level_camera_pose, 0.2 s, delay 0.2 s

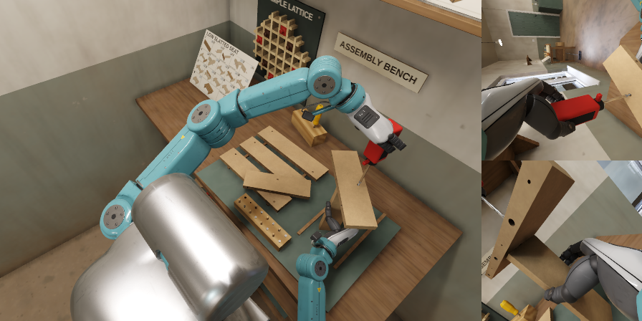R 317 775 460, 9 0 100, 100 0 -9, 59, tips 15 8 124, 23 83 125, 6 83 125. L 335 470 463, 65 68 34, -46 -1 89, 35, tips 15 -21 124, 23 -72 125, 6 -72 125. Base. Camera 959, 0 77 64, 100 0 0
R579694365509500600600500491059t500500500i500500500m500500500 L584617366565568534454499589035t500500500i500500500m500500500 B500500500

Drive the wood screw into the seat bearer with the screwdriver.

R579694365508500600600500492045t503541491i498480497m500480496 L584619366564568534454498589021t505464487i499520495m500519493
